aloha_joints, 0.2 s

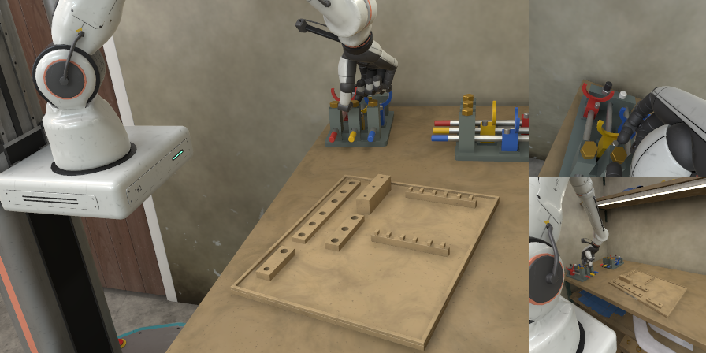R joints -29 32 101 43 49 -98, 501 409 92, -20 4 -98, 24 97 -1, 16, tips 24 40 155, 24 94 156, 9 61 104, -14 57 92, -31 56 81. Torso joints 547. Base. Camera 798 -847 541, -36 83 -42, 93 34 -13
[-0.501, 0.555, 1.766, 0.742, 0.851, -1.702, 0.12, 0.024, 0.040, 0.155, 0.024, 0.094, 0.156, 0.009, 0.061, 0.104, -0.014, 0.057, 0.092, -0.031, 0.056, 0.081, 0.547, 0.000, 0.000, 0.000]

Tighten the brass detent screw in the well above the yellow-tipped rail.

[-0.501, 0.555, 1.766, 0.741, 0.852, -1.702, 0.14, 0.024, 0.037, 0.155, 0.024, 0.096, 0.156, 0.009, 0.062, 0.106, -0.014, 0.057, 0.093, -0.030, 0.056, 0.083, 0.547, 0.000, 0.000, 0.000]
